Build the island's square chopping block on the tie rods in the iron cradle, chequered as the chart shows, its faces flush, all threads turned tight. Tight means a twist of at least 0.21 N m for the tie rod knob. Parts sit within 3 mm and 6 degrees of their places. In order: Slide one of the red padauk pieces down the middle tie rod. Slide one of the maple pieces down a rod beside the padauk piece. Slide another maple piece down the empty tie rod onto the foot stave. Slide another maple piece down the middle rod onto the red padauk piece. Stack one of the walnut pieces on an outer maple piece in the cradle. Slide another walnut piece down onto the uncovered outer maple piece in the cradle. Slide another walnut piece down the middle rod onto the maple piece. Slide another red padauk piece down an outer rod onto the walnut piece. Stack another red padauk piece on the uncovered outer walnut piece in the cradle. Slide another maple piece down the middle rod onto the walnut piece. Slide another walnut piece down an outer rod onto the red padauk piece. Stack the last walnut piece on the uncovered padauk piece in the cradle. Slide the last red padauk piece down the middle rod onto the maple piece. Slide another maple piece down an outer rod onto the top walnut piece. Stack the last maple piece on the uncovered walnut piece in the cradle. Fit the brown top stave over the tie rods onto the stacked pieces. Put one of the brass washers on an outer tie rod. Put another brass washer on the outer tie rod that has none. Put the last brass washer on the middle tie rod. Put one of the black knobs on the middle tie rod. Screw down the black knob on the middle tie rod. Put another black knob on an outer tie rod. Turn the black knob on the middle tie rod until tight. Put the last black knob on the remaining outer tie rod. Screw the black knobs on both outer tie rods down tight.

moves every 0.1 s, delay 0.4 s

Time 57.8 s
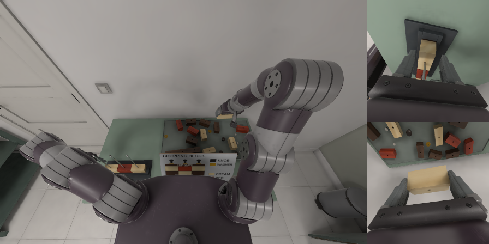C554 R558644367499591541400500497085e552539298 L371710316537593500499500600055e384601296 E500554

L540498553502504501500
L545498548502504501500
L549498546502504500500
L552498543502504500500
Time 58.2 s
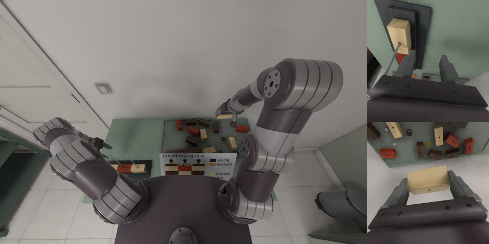C554 R558644367499591541400500496085e552539298 L380703338535594499504499600055e392595307 E500554

L555498540502504499500
L558498534501504499500
L560499530501504499500
L562499526502505499500
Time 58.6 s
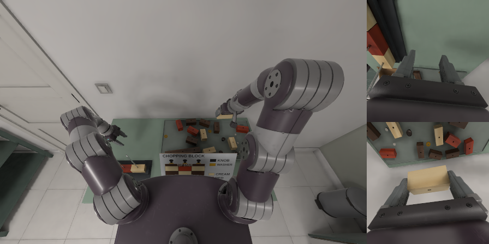C554 R558644366499591541400500497085e551539298 L400703359534594499510498599055e405596320 E500554

L565499522501505498500
L565500516500505498500
L566501511500505499500
L567501507501505499500
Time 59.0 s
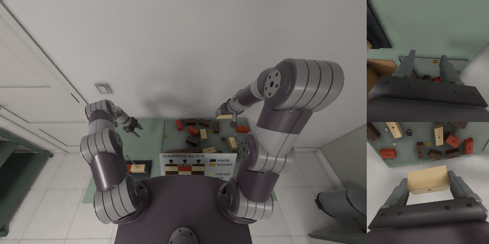C554 R558644366499591541400500497085e551539297 L422703372534594497516497599055e420597330 E500554

L568502502500505498500
L567503497499505498500
L567505492499506499500
L566506487499506499500
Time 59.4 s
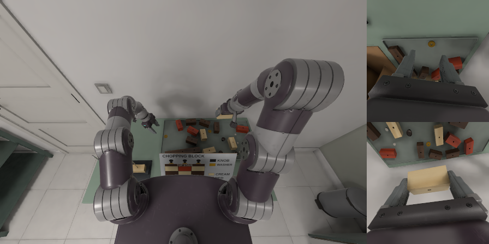C554 R557644366499591541400500497085e551539297 L455704380535594494525497597055e438598335 E500554

L564508483499505499500
L555512481499504499500
L545515482499504499500
L531515486499503499500
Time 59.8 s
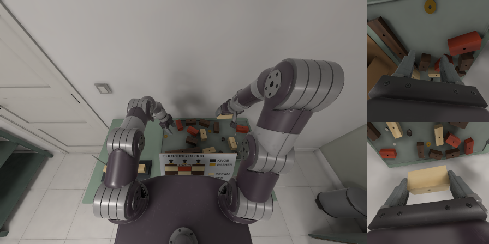C554 R557644366499591541400500497085e551539297 L484706378535593489533498594055e455601337 E500554

L518512491
L508507495
hold
hold
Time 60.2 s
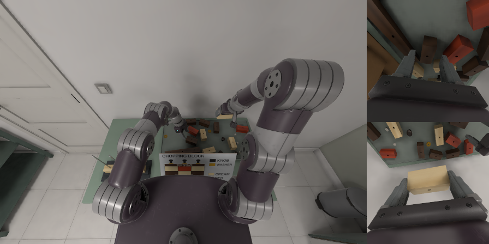C554 R557644366499591541400500497085e551539297 L506712370534593485539500592055e471605335 E500554

hold
hold
L499499499
L498499499
hold
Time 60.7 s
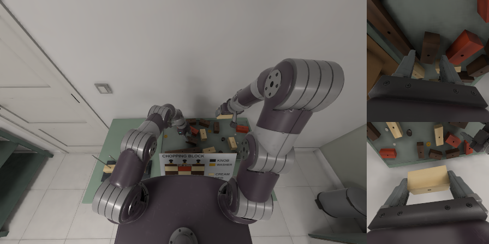C554 R557644366499591541400500497085e551539297 L510714369535593485540500592055e474609334 E500554

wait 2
L499509501
L499519504
L499525503
L499526500
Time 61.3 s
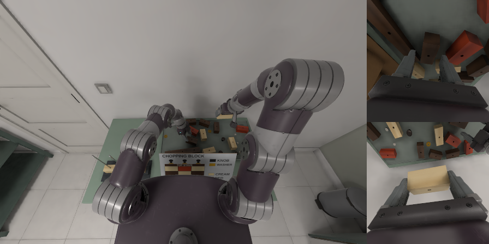C554 R557644366499591541400500496085e551539297 L509714369535592485540500592055e474609334 E500554

L499520499501499500500
L499511499
hold
L500500499
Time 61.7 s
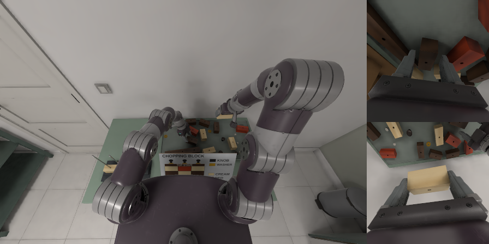C554 R557644366499591541400500497085e551539297 L509722370535592484540501592055e474617334 E500554

hold
L499499499500500500460
L499499499500500500460
L499499499500500500460
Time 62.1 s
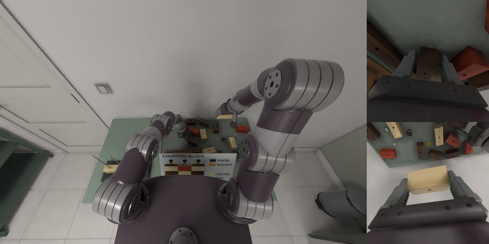C554 R557644366499591541400500497085e551539297 L509728370535593485539500592055e473623334 E500554

L499500499500500500490
L499499499500500500490
L499499499500500500490
hold
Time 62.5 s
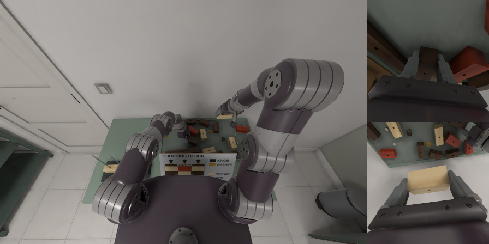C554 R557644366499591541400500496085e551539297 L509728370535593485539500592039e473623334 E500554

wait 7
Re500501501
Re500501501
Re500501501
Re500501501
Re500501501
Re500501501
R498499500e500501502 L500497499
R486500508503501501500e495503506 L500482499
R471502518506502502500e488505512 L498464499500499500500
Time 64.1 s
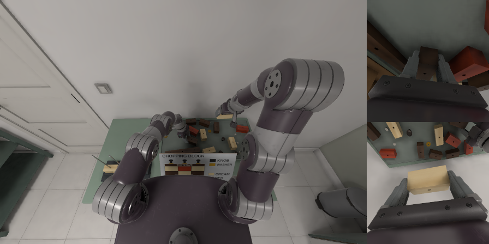C554 R557644366499591541400500496085e551539297 L509728370535592485539500592039e473623334 E500554

R458503523508502502500e482508515 L490454497497494501500
R450503526509502502500e478510516 L481453494494488501500
R446502523509501501500e478511514 L472455493492482500500
R443502518508501500500e471510513 L464458492491477501500
R435504514507502498500e462512512 L459459491490473501500
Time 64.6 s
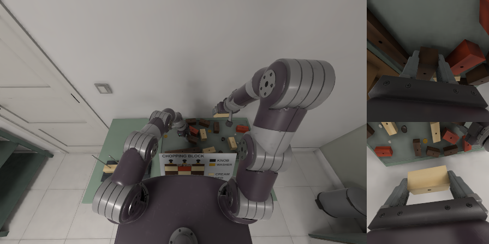C554 R551645370498590544400499498085e548540300 L509720370535593486538500592039e473615334 E500554

R429507508505502497500e456515510 L453457492491470501500
R432505499503501497500e460513504 L447456492493468502500
R436503491502499498500e464512499 L446457491495468502500
R441504485500498498500e465511495 L446458491497469502500
